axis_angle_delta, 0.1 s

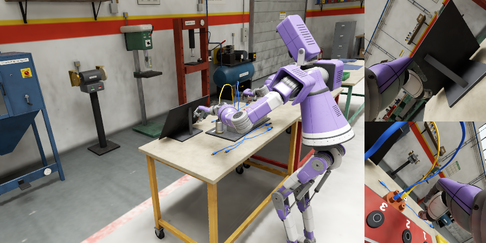R 573 -114 198, 50 -32 -81, 87 11 49, 15, tips 15 26 124, 15 68 126, 7 43 74, -10 40 66. L 599 372 178, 53 38 -76, -82 2 -57, 15, tips 15 -26 125, 15 -69 126, 6 -44 74, -10 -40 66. Base. Camera -662 1452 791, 75 -56 -35, -62 -78 -7

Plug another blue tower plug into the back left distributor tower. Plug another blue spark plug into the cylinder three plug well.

right position: -0.2 0.0 0.0; gripper: 1.5; thumb: 0.0 0.0 0.0; index: 0.0 0.0 0.0; middle: 0.0 0.0 0.0; ring: 0.0 0.0 0.0
left position: -0.1 0.0 0.0; gripper: 1.5; thumb: 0.0 0.0 0.0; index: 0.0 0.0 0.0; middle: 0.0 0.0 0.0
base: -2.1 -0.7 0.2
